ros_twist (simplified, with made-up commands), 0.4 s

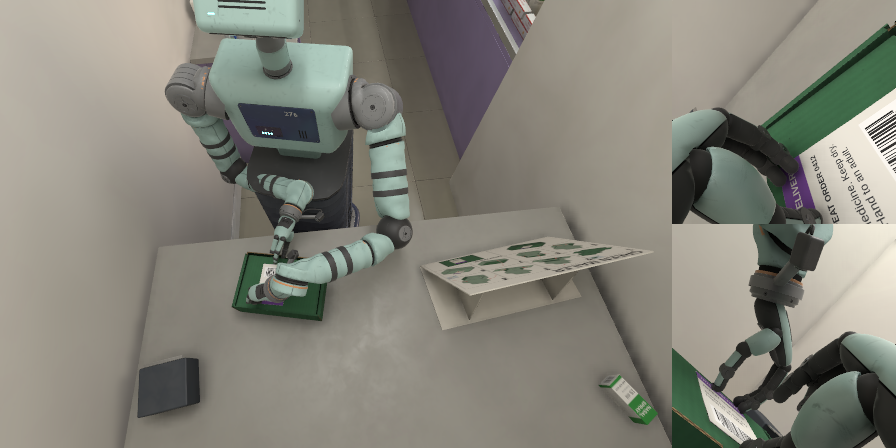R 373 12 906, 78 -15 -61, 60 -12 79, 24, tips 15 12 104, 13 60 106, 5 37 63. L 482 1 890, 0 0 -100, -28 96 0, 30, tips 13 -18 105, 18 -61 105, 4 -60 105. Base. Camera 627 245 1713, -42 -10 -90, -15 99 -4

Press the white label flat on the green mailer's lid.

right_twist: {linear: {x: -0.010, y: -0.136, z: 0.087}, angular: {x: 0.00, y: 0.00, z: 0.00}}
right_gripper: {position: 0.021}
right_thumb: {thumb_x: -0.002, thumb_y: 0.031, thumb_z: 0.000}
right_index: {index_x: 0.000, index_y: 0.000, index_z: 0.000}
right_middle: {middle_x: 0.000, middle_y: 0.000, middle_z: 0.000}
left_twist: {linear: {x: 0.001, y: 0.000, z: -0.001}, angular: {x: 0.00, y: 0.00, z: 0.00}}
left_gripper: {position: 0.033}
left_thumb: {thumb_x: 0.000, thumb_y: 0.000, thumb_z: 0.000}
left_index: {index_x: 0.000, index_y: 0.000, index_z: 0.000}
left_middle: {middle_x: -0.002, middle_y: -0.002, middle_z: 0.000}
cmd_vel: {linear: {x: 0.000, y: 0.000}, angular: {z: 0.000}}
